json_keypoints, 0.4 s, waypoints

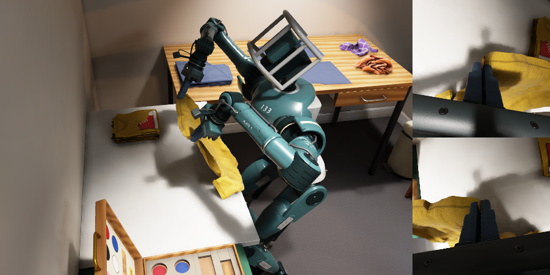R 404 -126 296, 50 31 -81, 8 -95 -32, 3. L 404 141 295, 47 -30 -83, -9 -95 29, 2. Base. Camera 617 1120 1100, -20 -76 -63, -97 22 4
{"right": {"points": [343.7, -163.2, 392.7, 403.0, -114.8, 299.6, 404.9, -137.0, 292.2]}, "left": {"points": [347.1, 176.1, 394.4, 403.0, 130.0, 298.1, 404.9, 151.3, 291.6]}, "base": [0.0, 0.0, 0.000]}

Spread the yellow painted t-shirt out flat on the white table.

{"right": {"points": [391.2, -162.2, 359.1, 450.3, -117.2, 264.3, 452.0, -136.3, 258.4]}, "left": {"points": [392.4, 174.9, 358.2, 450.4, 131.0, 262.2, 452.0, 150.9, 256.3]}, "base": [-0.6, 0.0, 0.000]}
